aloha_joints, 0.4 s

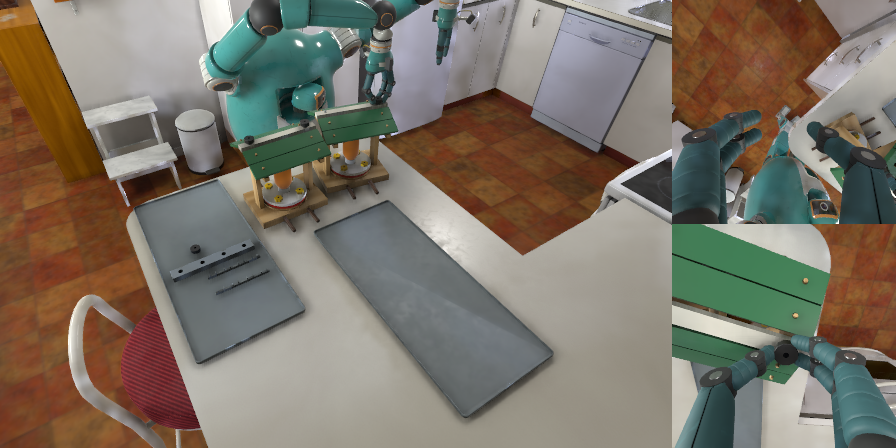R joints 146 22 -100 73 -40 82 154, 377 126 260, 0 0 -100, -13 99 0, 16, tips 0 -17 145, 12 16 146, -12 18 146. L joints 153 101 -111 103 -61 110 -18, 343 399 317, 0 0 -100, 65 -76 0, 50, tips 0 34 146, 12 -33 146, -12 -33 146. Torso joints 472. Base. Camera 1319 -614 874, -61 39 -69, 53 85 0
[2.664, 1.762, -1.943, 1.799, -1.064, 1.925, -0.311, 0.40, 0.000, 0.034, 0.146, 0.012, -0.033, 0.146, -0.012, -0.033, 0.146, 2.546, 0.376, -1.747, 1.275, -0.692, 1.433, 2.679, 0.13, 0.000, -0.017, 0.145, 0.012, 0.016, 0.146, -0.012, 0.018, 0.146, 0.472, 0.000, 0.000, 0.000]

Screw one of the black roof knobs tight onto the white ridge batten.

[2.664, 1.761, -1.943, 1.798, -1.064, 1.925, -0.311, 0.40, 0.000, 0.034, 0.146, 0.012, -0.033, 0.146, -0.012, -0.032, 0.146, 2.501, 0.379, -1.673, 1.263, -0.759, 1.479, 2.356, 0.18, 0.000, -0.020, 0.145, 0.012, 0.019, 0.146, -0.012, 0.021, 0.147, 0.472, 0.000, 0.000, 0.000]
